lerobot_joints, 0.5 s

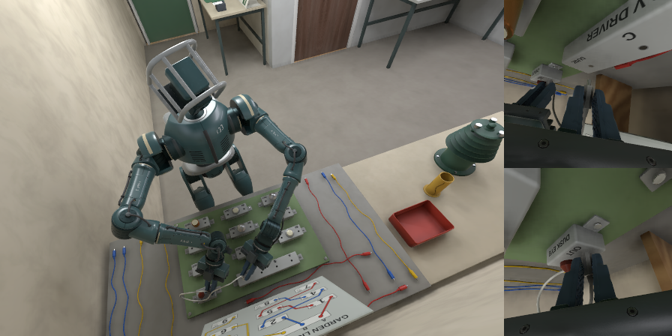R joints 100 28 -124 93 59 -80 124, 565 -248 59, 43 -50 -75, 76 65 0, 12. L joints 86 12 -106 69 114 -23 -31, 592 -106 83, 30 -73 -62, 94 35 5, 12. Torso joints 370. Base. Camera 798 -101 1005, -55 23 -80, 48 87 -9
{"right_j1.pos": 99.8, "right_j2.pos": 28.2, "right_j3.pos": -124.4, "right_j4.pos": 93.5, "right_j5.pos": 58.5, "right_j6.pos": -79.8, "right_j7.pos": 123.8, "right_grip.pos": 11, "left_j1.pos": 85.9, "left_j2.pos": 12.2, "left_j3.pos": -105.6, "left_j4.pos": 68.8, "left_j5.pos": 114.4, "left_j6.pos": -23.2, "left_j7.pos": -30.7, "left_grip.pos": 11, "t1.pos": 369.6, "forward.pos": 0.0, "left.pos": 0.0, "turn_left.pos": 0.0}

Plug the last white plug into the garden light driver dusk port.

{"right_j1.pos": 99.6, "right_j2.pos": 28.0, "right_j3.pos": -124.4, "right_j4.pos": 93.2, "right_j5.pos": 58.3, "right_j6.pos": -80.0, "right_j7.pos": 124.0, "right_grip.pos": 25, "left_j1.pos": 82.9, "left_j2.pos": 12.2, "left_j3.pos": -103.8, "left_j4.pos": 67.3, "left_j5.pos": 114.9, "left_j6.pos": -23.3, "left_j7.pos": -33.4, "left_grip.pos": 0, "t1.pos": 370.1, "forward.pos": 0.0, "left.pos": 0.0, "turn_left.pos": 0.0}
